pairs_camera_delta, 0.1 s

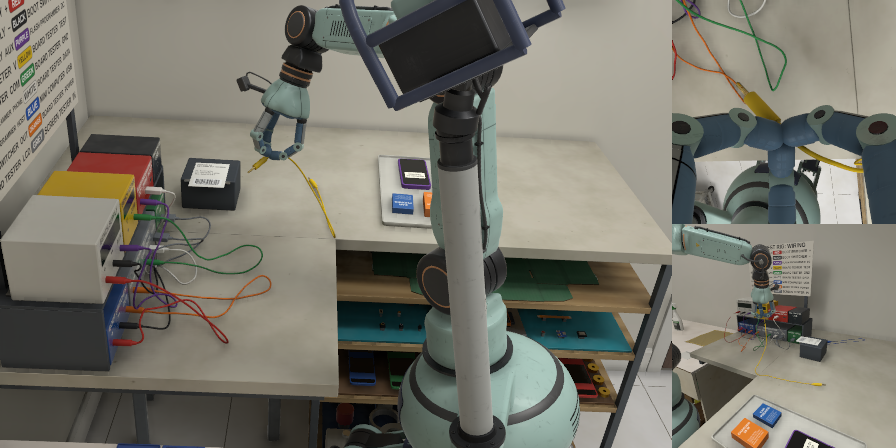R -130 -129 1428, -34 90 27, 59 -2 81, 0, tips 0 -9 131, 7 2 134, -7 2 134. Base. Camera 1683, 6 -86 -51

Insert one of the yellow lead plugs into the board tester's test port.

position x=-28 y=+33 z=-26 rotation rx=-4.5 ry=+7.6 rz=+7.3 thumb thumb_x=+0 thumb_y=+7 thumb_z=-5 index index_x=-15 index_y=-6 index_z=-12 middle middle_x=+15 middle_y=-6 middle_z=-12
